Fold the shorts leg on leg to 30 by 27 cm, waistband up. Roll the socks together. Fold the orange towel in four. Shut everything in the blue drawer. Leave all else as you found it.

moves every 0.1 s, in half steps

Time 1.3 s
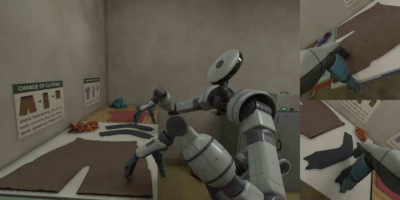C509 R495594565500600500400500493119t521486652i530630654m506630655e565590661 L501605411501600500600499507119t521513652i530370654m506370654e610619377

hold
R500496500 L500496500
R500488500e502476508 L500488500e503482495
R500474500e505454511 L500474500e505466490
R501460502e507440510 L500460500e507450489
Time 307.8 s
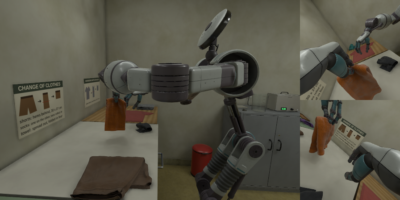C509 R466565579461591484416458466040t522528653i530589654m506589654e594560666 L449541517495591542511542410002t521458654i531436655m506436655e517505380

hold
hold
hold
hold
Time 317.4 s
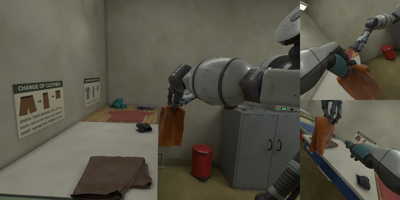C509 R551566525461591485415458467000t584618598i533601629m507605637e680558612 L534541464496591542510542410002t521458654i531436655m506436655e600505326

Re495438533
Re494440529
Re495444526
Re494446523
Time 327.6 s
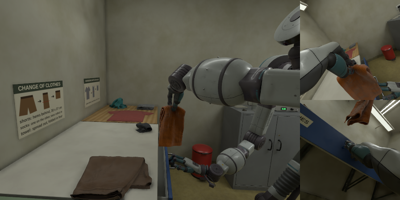C509 R544649486414549514452413508000t583618598i533600629m507605637e696615537 L533541464496591542510542410002t521458654i531436655m506436655e600505326

R576504496i500497500
R575504494
R574504495i500498500
R572504495
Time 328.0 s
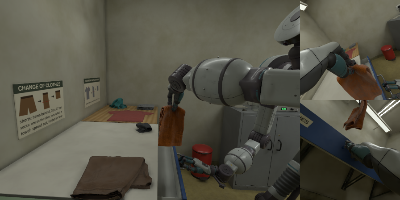C509 R558649486414549514452413508000t583618598i533600629m507605637e707613540 L534541464496591542510542410002t521458654i531436655m506436655e600505326

R572504495i500498500
R567504495
R563504496
R555504496
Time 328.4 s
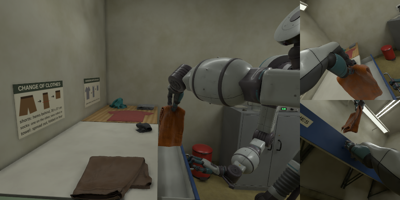C509 R570649485414548514452412508000t583618598i533601629m507605637e716612543 L534541464496591542510542410002t521458654i531436655m506436655e600505326

R549504496i501497500
R536504495t500500501
R528504496
R518504497
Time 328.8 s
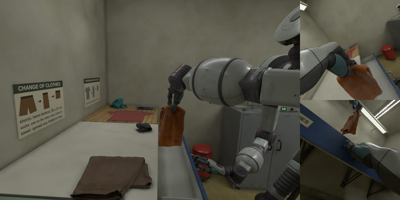C509 R578649484413548514452412508000t584618598i534601630m507605637e721610545 L534541464496591542510542410002t521458654i531436655m506436655e600505326

R510504499502500499500
R504502499i500496500
hold
Ri499496500
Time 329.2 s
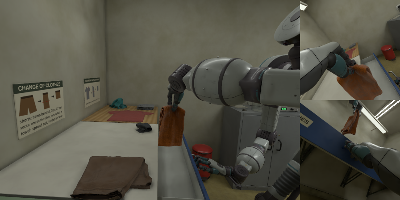C509 R579648484414549514452413508000t584618598i534600630m507605637e722610545 L534541464496591542510542410002t521458654i531436655m506436655e600505326

hold
hold
hold
Ri500497499
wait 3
Ri500498500
R504504499
R508504500t499500500
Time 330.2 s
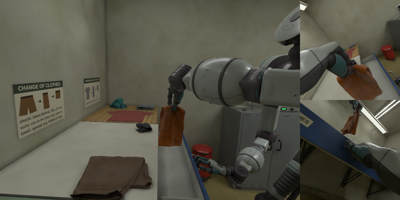C509 R579648484414549514452413508000t583618599i533601630m507605637e722610545 L534541464496591542510542410002t521458654i531436655m506436655e600505326

R512504498
R516504499
R516504499
R516504499
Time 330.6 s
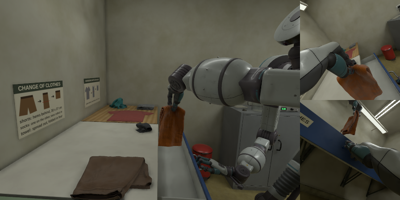C509 R581649484414549514452413508000t583618598i533601630m507605637e723610545 L534541464496591542510542410002t521458654i531436655m506436655e600505326

R516504499
R516504499t501500500i501497499
R516504497
R516504497
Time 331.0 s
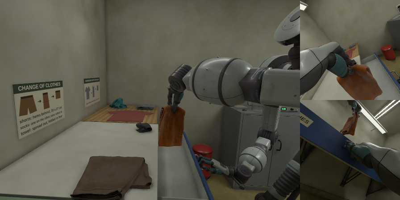C509 R583649484414549514452413508000t584618598i534601630m507605637e725609546 L534541464496591542510542410002t521458654i531436655m506436655e600505326

R516504497
R516504497
R516504497i499496500
R518502497
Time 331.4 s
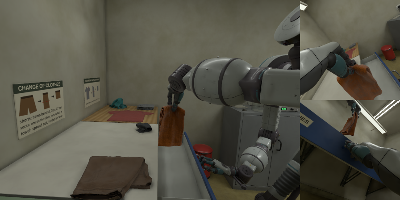C509 R586649484414549514452413508000t584618598i533601630m507605637e726608546 L534541464496591542510542410002t521458654i531436655m506436655e600505326

R518502497
R518504497
R516504497
R516504497t499500501
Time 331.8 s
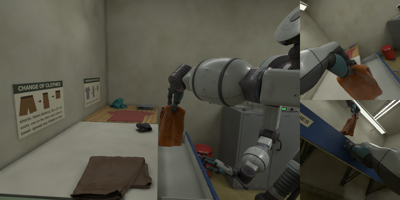C509 R588648484414549514452413508000t584618598i533601630m507605637e728608547 L534541464496591542510542410002t521458654i531436655m506436655e600505326

R516504499
R516504499t499499501
R516504497
R516504497
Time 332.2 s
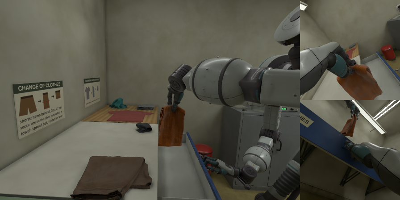C509 R591648484414549514452413508000t583618599i533600630m507605637e730607547 L534541464496591542510542410002t521458654i531436655m506436655e600505326

R516504499
R516504499i500497499
R516504499
R516504499
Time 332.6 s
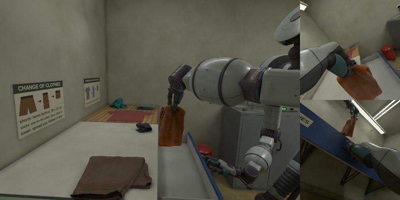C509 R593648483414549514452413508000t583617599i533600629m507605637e731607548 L534541464496591542510542410002t521458654i531436655m506436655e600505326

R516504499t500501500
R516504499
R516504499t501500500
R516504497
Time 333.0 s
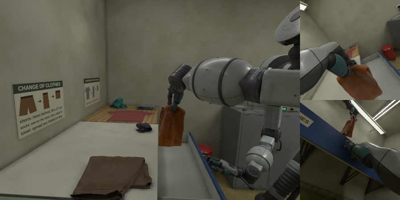C509 R596648483414549514452413508000t584618598i533601629m507605637e733606548 L534541464496591542510542410002t521458654i531436655m506436655e600505326

R516504497
R516504497
R516504499
R516504499
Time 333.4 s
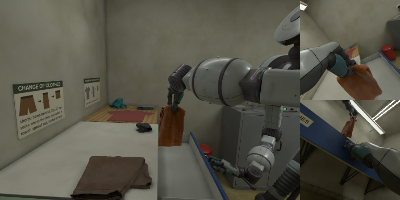C509 R598648483414549514452413508000t584618598i533601629m507605637e734605549 L534541464496591542510542410002t521458654i531436655m506436655e600505326

R516504497
R516504497
R516504497i500496500
R518504499
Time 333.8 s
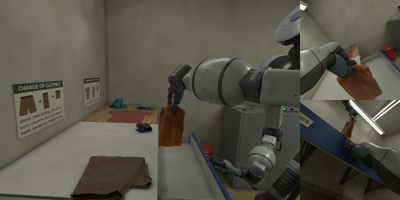C509 R601648483414549514452413508000t584618598i533601630m507605637e736605549 L534541464496591542510542410002t521458654i531436655m506436655e600505326

R518504499
R518504497t499500500
R516504497
R516504497
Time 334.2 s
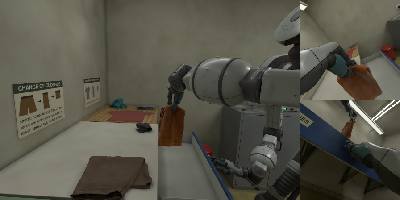C509 R603648483414549514452413508000t583618598i533601630m507605637e737604550 L534541464496591542510542410002t521458654i531436655m506436655e600505326

R516504497
R516504497
R516504499
R516504499
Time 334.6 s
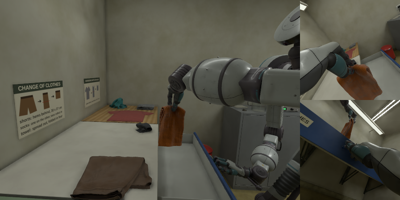C509 R606648483414549514452413508000t583618598i533601630m507605637e739603550 L534541464496591542510542410002t521458654i531436655m506436655e600505326

R516504497t500500501
R516504497
R516504499
R518504499
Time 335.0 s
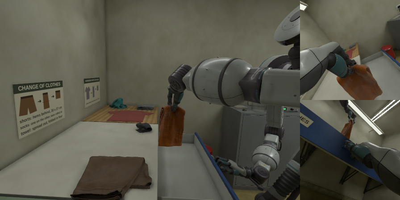C509 R608648483414549514452413508000t583618599i533601630m507605637e740602551 L534541464496591542510542410002t521458654i531436655m506436655e600505326

R518504499
R516504497
R514504498
R514504498
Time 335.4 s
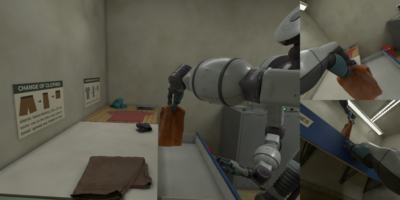C509 R611648482414549514452413508000t583618599i533601630m507605637e741602551 L534541464496591542510542410002t521458654i531436655m506436655e600505326

hold
hold
R504504499t500499500
hold
hold
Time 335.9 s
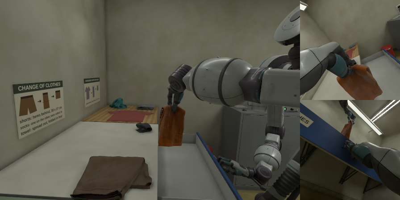C509 R611648482414549514452413508000t583618598i533601630m507605637e742601551 L534541464496591542510542410002t521458654i531436655m506436655e600505326

R502494499 L502500501
R502484499 L503500503
R501474498 L504500505500502500500
R501466498t500501500i500500499 L505500509
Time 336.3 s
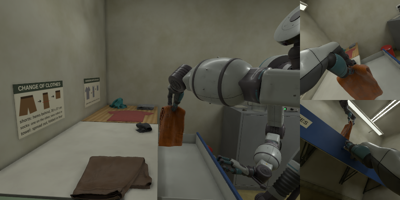C509 R611646482414549514452413508000t583617599i533597630m507605637e742601552 L534541464496591542509542410002t521458654i531436655m506436655e600505326

R506456498i500501499e518490505 L506504513501502502500
R508448500i500502499e523486506 L509506516501502502500
R510442499e521486508 L510508518500504500500
R504440501500498500500i500502500e519486513 L509506524
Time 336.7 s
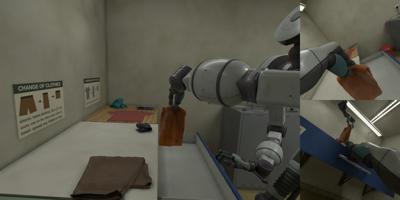C509 R612636482414549514452413508000t583618599i533599629m507605637e746599553 L536542467496591542507542410002t521458654i531436655m506436655e599505328

R497436511500496492500 L507514531498502501500
R485428527498492486500i500501501 L510514539498502501500
R475422549497490482500 L514516548498504501500
R469422564498490480500 L516522554498504499500
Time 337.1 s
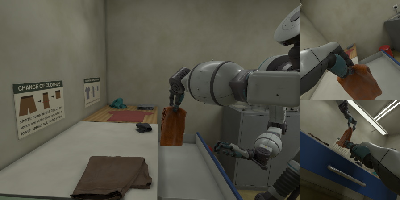C509 R611624485417555511446416506000t583618599i533600630m507605637e750594559 L537544473497591541506541409002t521458654i531436655m506436655e595506332

R462426574498490480500 L515522558496504499500
R460432577498490480500e476460587 L512524561496504501500
R461444580499490482500e455450607 L512526567
R462454584499490482500e442436620 L510530570498504501500
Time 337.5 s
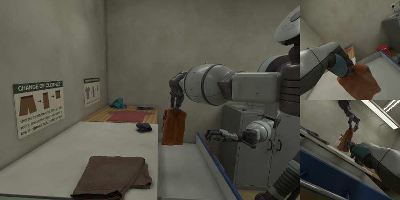C509 R602609502427568504432426502000t583618599i533600630m507605637e746585577 L540550487498592539503539408002t521458654i531436655m506436655e589505341

R460464591501488481500e433418631 L512530574498504501500
R458468598501488481500e426396637 L513534578498504501500
R457470602501490481500e426380631 L512536582500504500500
R457472602501490481500e447382603 L510534583500504500500
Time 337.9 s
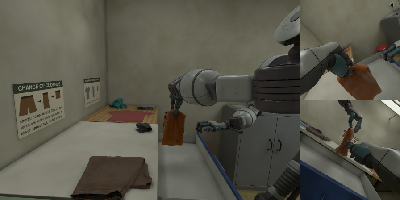C509 R594603521436577498423436496000t583618599i533600630m507605637e732565603 L543557502500593537501537407002t521458654i531436655m506436655e582506354

R462474603502490479500e473392577 L509538579498504501500
R464474603501490481500e483394561 L511536578
R466472602501490481500e468372566 L510534574498504501500
R467474600501490481500e454352568 L506530569
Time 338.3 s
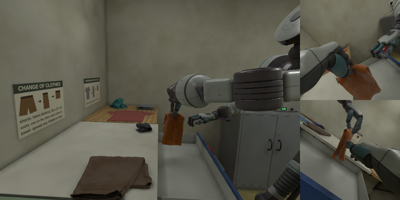C509 R588599539446584495417446490000t583618599i533600630m507605637e726541618 L544563516501593536499536407002t521458654i531436655m506436655e577509369

R469476593503490482500e462366553 L504532563
R473476585504490484500e479402529 L503530558501502502500
R476474580505490488500e494428516 L503524553
R479474577503490491500e495438512 L507524550
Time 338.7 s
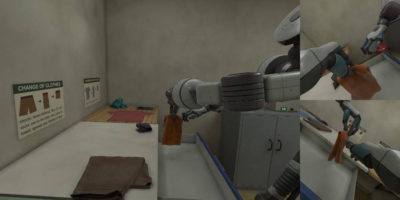C509 R582594559458590492411457481000t583618599i533600630m507605637e720519626 L545570530501593536497536407002t522458654i531436655m506436655e574512380

R480476573503490491500e495446510 L506524548500502500500
R481478568503492489500e490454507 L503522545
R480480565503492491500e488454508 L500518542
R484482557503492491500e488458508 L502518535
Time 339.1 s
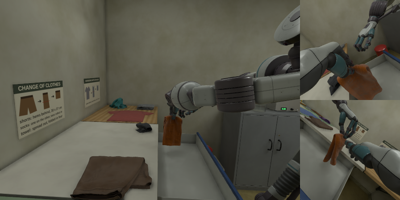C509 R578590573465593491410464474000t583618599i533600630m507605637e719509628 L546575540502593535496536407002t522458654i531436655m506436655e573515390

R487482554503492491500e491472505 L503516532499500502500
R486482552503494491500e490484503 L503516532
R487482554503494491500e494492502 L501514533
R487484556502492491500e494500500 L503516532500502500500
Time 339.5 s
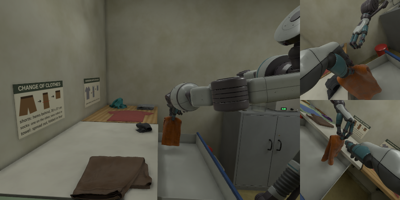C509 R576587584471596492410470469000t583618599i533600630m507605637e717504628 L546578546501594535496535406002t522458654i531436655m506436655e572516396

R487482560502490491500e496510499 L501518533
R486480565503488489500e496516499 L502520535500502500500
R488478566505488488500e485516500 L502520535
R490478564503488489500e480506502 L501516533
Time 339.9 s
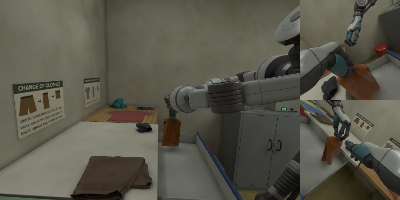C509 R573583596479597492410478462000t583618599i533600630m507605637e715507628 L547582553502594534494534406002t522458654i531436655m506436655e572519404

R495486545502492491500e482494503 L501512523
Re490496501 L501508510
R499498502501500498500
L501498498500502500500
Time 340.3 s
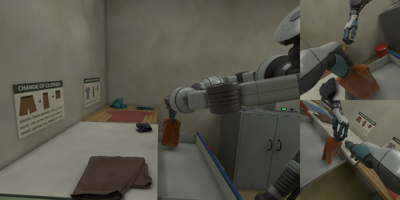C509 R573581602483598492411481458000t583618599i533600630m507605637e713506629 L547584556502594534494535406002t522458654i531436655m506436655e573520407

hold
hold
hold
hold
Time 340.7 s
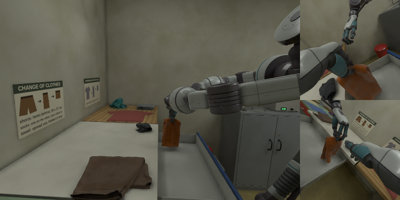C509 R573581602484598492411482459000t583618599i533600630m507605637e713506629 L547584556502594534494534406002t522458654i531436655m506436655e573521407

Rt501499500i500501500
Rt511483511i499505510m500502503
Rt512447534i498515521m499508509
Rt486411551i497525521m499515513
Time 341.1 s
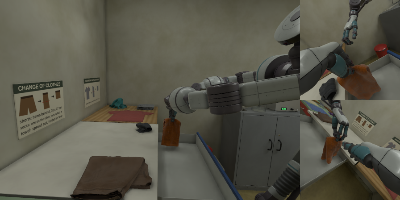C509 R573581602484598492411482459000t589610605i533604637m507606639e713506629 L547584556502594534494534406002t522458654i531436655m506436655e573521407

Rt437391543i498527510m499521513
Rt430417522i499512503
Rt453453503m500509504
R500500500t485481496m500503501
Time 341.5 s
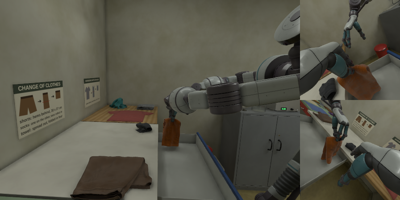C509 R573581602484598492411482459112t535497655i530632653m506629654e713506629 L547584556502594534494534406002t522458654i531436655m506436655e573521407

Rt491493498
hold
hold
hold
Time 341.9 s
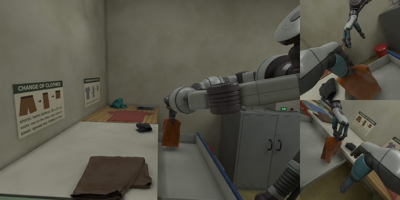C509 R573581602484598492411482459119t522486652i530630654m506630654e713506629 L547584556502594534494534406002t522458654i531436655m506436655e573521407

hold
hold
hold
hold
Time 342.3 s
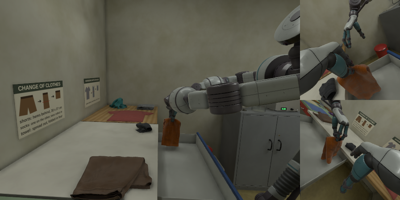C509 R573581602484598492411482459119t521486652i530630654m506630654e713506629 L547584556502594534494534406002t522458654i531436655m506436655e573521407

hold
hold
hold
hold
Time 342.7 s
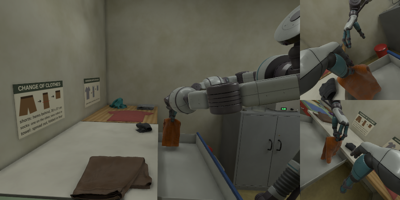C509 R573581602484598492411482459119t521486652i530630654m506630654e713506629 L547584556502594534494534406002t522458654i531436655m506436655e573521407

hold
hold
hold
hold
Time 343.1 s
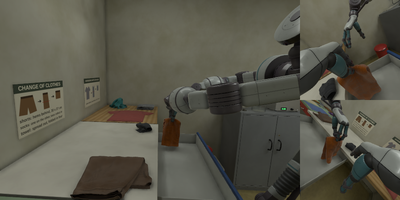C509 R573581602484598492411482459119t521486652i530630654m506630654e713506629 L547584556502594534494534406002t522458654i531436655m506436655e573521407

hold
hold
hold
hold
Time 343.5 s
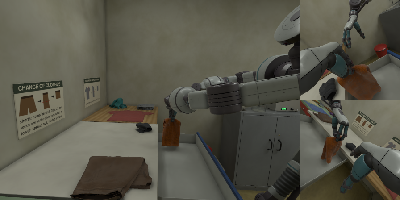C509 R573581602484598492411482459119t521486652i530630654m506630654e713506629 L547584556502594534494534406002t522458654i531436655m506436655e573521407

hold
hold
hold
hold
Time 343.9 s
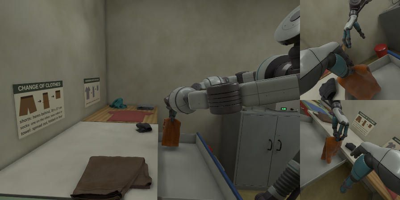C509 R573581602484598492411482459119t521486652i530630654m506630654e713506629 L547584556502594534494534406002t522458654i531436655m506436655e573521407

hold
L500502500
R494498502 L500510492
R486496502 L499520482
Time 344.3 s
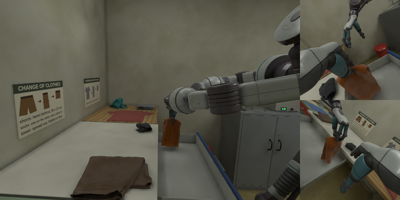C509 R572581602484598492411482459119t521486652i530630654m506630654e713506629 L547584556502594534494534406002t522458654i531436655m506436655e573521407

R480494502502498499500 L497526470
R475494501 L497528463
R468492499501498498500 L496530457
R464490498501498498500 L496532451502500499500
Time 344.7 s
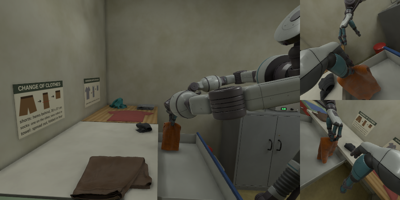C509 R568580603484599493411483457119t521486652i530630654m506630654e707504630 L547590549502594534494534406002t522458654i531436655m506436655e574525401

R458490498501498498500 L496534445
R453492495501498498500 L495536441502500499500
R447490491501498498500 L497538442502500499500
R444492486503498497500 L497542447504500499500
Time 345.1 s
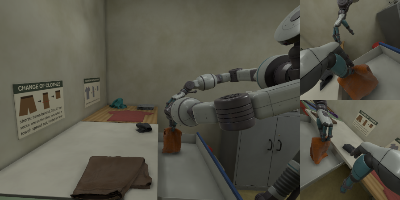C509 R558578602486599493412485456119t521486652i530630654m506630654e696499630 L546597537502593536494536407002t522458654i531436655m506436655e576531390

R439492483503498495500 L495546447
R433492478503498495500e422474492 L497548447
R432490474503498497500 L495546449502500499500
R433494472503498497500 L498548451504500499500
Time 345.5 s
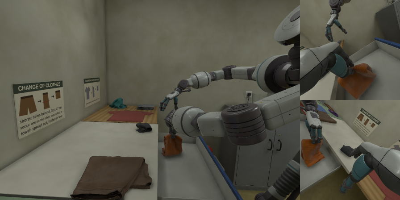C509 R547577598489599494412488455119t521486652i530630654m506630654e680494629 L545605528502593537494537407002t522458654i531436655m506436655e580539382

R433492470503498497500 L498546452
R435496469503496495500 L497544455
R437498471 L496540457502500499500
R440500472503498497500 L496540459
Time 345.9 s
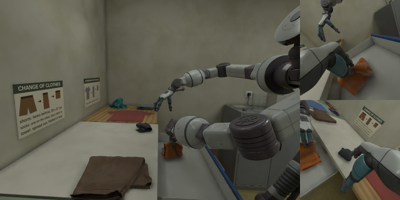C509 R532576592493600496413492452119t521486652i530630654m506630654e664489625 L545615518503592539495539408002t522458654i531436655m506436655e585547375

R443502471503498497500 L497536461502500499500
R443500469503498497500 L499536461502502501500
R445502468501498498500 L497536461
R444504467501498498500 L498534465502500499500
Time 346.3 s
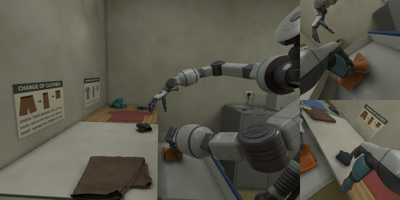C509 R521576586496600497413495451119t521486652i530630654m506630654e650486620 L544623510503592540494540409002t522458654i531436656m506436655e590553370

R446506466503498497500 L496532466
R445506464503498497500 L499532467502500499500
R447506464503498497500 L499530467
R447508464501498498500 L499530469
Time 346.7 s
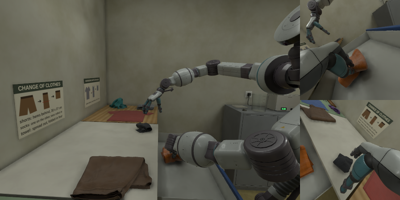C509 R510578579498600499414498449119t521486652i530630654m506630654e637485613 L544629503503591541494541409002t522458654i531436656m506436655e594558367

R447508464501498498500 L498528471502500501500
R452512466503498497500 L499526475
R470508476502498499500 L499518484
hold
